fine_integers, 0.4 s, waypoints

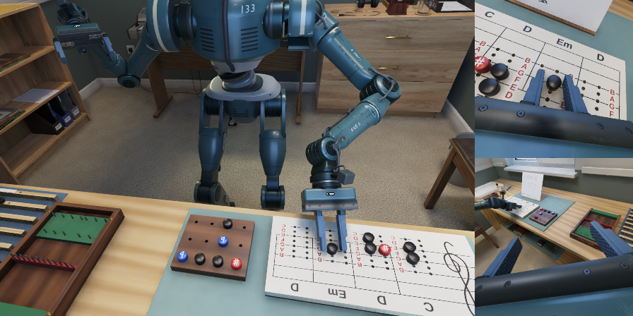R 294 -360 1099, 75 59 -31, 64 -76 10, 110. L 623 297 807, 80 12 -58, 15 -99 0, 30. Base. Camera 1001 184 1349, -76 -16 -63, -16 99 -6
29357,-36011,109914,-21328,-8669,-16091,11000,62261,29726,80658,-27270,-2028,-14038,3016,0,0,0

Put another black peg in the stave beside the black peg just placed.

29353,-36009,109892,-21330,-8665,-16085,11000,62332,29233,82670,-27253,-2050,-13951,3016,8,4,-1
